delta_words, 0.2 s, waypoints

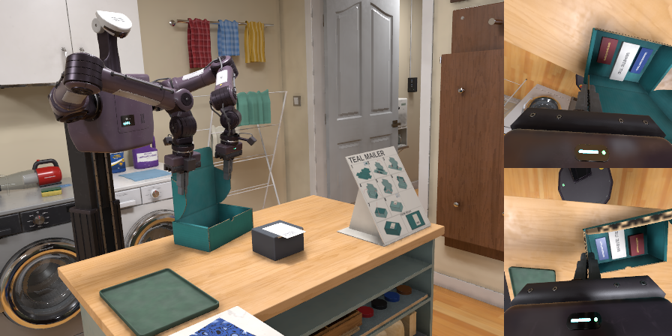R -240 326 1323, -11 99 10, 68 0 74, 2. L -107 326 1507, -13 99 7, -49 0 -87, 2. Base. Camera 1366, -1 20 98, 100 5 0

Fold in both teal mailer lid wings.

R right 1 down 1 away 1 ccw 2 tipright 1 close 2 L left 1 down 1 near 1 cw 2 close 2 B500500500
